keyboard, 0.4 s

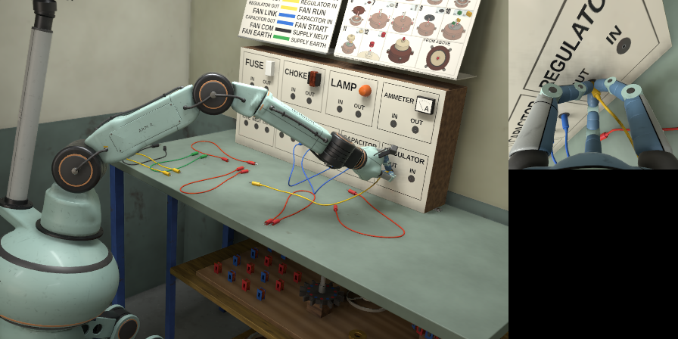R 420 539 1568, 71 40 58, -20 90 -38, 4, tips 0 -8 142, 10 5 145, -10 6 145. Base. Camera 630, 2 34 94, 100 -7 0

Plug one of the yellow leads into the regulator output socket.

> a6 s6 z10
